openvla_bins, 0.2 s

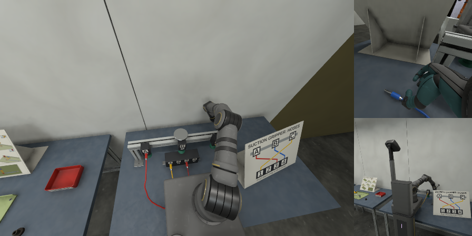R 339 82 862, 54 39 75, 15 83 -53, 15, tips 14 20 91, 14 59 92, 6 36 63. Base. Head -9 49. Camera 783, 0 -66 -75

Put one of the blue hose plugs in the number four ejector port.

127 137 142 128 128 128 48 128 128 128 128 128 128 128 128 128 128 128 128 128 128
